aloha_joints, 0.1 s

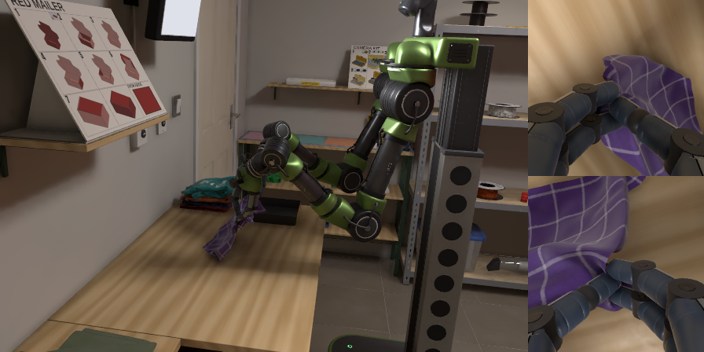R joints -31 22 106 23 -89 138, 540 93 164, 20 0 -98, -22 -97 -5, 0, tips 0 -8 144, 12 2 146, -12 1 146. L joints 20 10 125 33 -94 141, 535 317 174, 20 0 -98, 84 -52 17, 0, tips 0 3 144, 12 -6 148, -12 0 144. Torso joints 572. Base. Camera 238 1663 678, 16 -95 -27, -98 -18 4
[0.357, 0.169, 2.174, 0.583, -1.633, 2.458, 0.00, 0.000, 0.003, 0.144, 0.012, -0.006, 0.148, -0.012, 0.000, 0.144, -0.549, 0.379, 1.857, 0.394, -1.562, 2.411, 0.00, 0.000, -0.008, 0.144, 0.012, 0.002, 0.146, -0.012, 0.001, 0.146, 0.572, 0.000, 0.000, 0.000]

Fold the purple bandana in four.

[0.368, 0.119, 2.218, 0.583, -1.641, 2.447, 0.00, 0.000, -0.017, 0.132, 0.012, 0.015, 0.137, -0.012, 0.013, 0.137, -0.570, 0.328, 1.910, 0.371, -1.546, 2.450, 0.00, 0.000, 0.013, 0.133, 0.012, -0.013, 0.138, -0.012, -0.014, 0.138, 0.572, 0.000, 0.000, 0.000]
